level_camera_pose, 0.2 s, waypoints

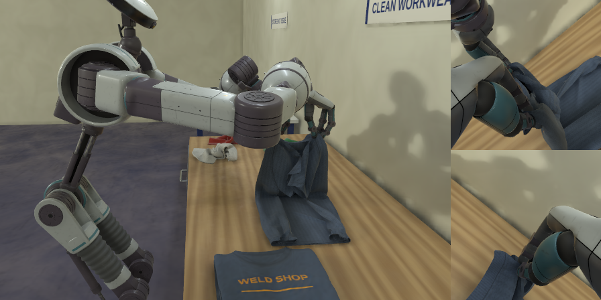R 334 347 1368, 3 100 2, 97 -4 24, 1, tips 21 44 154, 27 64 155, 6 65 155. L 179 349 1361, 2 100 0, -99 2 10, 0, tips 19 -44 153, 27 -64 155, 5 -61 153. Base. Camera 1417, 0 29 96, 100 0 0
R584587592503600502597496524001t500500500i500500500m500500500 L545587590502600500401502510000t500500500i500500500m500500500 B500500500

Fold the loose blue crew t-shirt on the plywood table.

R585599572502600502597497524000t504530489i501479491m501490495 L546599571504600501401503509000t505472490i502520492m501505498
